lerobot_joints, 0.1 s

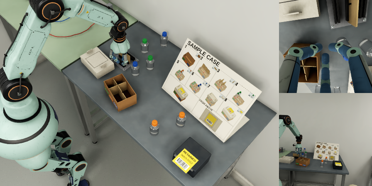R joints 4 25 101 0 48 31, 484 -37 113, -1 -1 -100, 82 -57 0, 16, tips 0 -16 147, 14 8 147, -14 8 146. Torso joints 287. Base. Camera -41 -926 1217, 35 48 -80, 80 -60 -1
{"j1.pos": 4.1, "j2.pos": 24.8, "j3.pos": 100.9, "j4.pos": 0.2, "j5.pos": 47.7, "j6.pos": 30.8, "grip.pos": 12, "thumb_x.pos": 0.0, "thumb_y.pos": -16.2, "thumb_z.pos": 146.8, "index_x.pos": 14.1, "index_y.pos": 8.0, "index_z.pos": 147.0, "middle_x.pos": -14.2, "middle_y.pos": 8.1, "middle_z.pos": 146.4, "t1.pos": 287.4, "forward.pos": 0.0, "left.pos": 0.0, "turn_left.pos": 0.0}

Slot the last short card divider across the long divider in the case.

{"j1.pos": 2.6, "j2.pos": 26.7, "j3.pos": 97.7, "j4.pos": 0.4, "j5.pos": 48.8, "j6.pos": 22.7, "grip.pos": 12, "thumb_x.pos": 0.0, "thumb_y.pos": -16.2, "thumb_z.pos": 146.8, "index_x.pos": 14.5, "index_y.pos": 8.1, "index_z.pos": 147.1, "middle_x.pos": -14.1, "middle_y.pos": 8.0, "middle_z.pos": 147.2, "t1.pos": 287.4, "forward.pos": -0.1, "left.pos": 0.0, "turn_left.pos": 0.0}
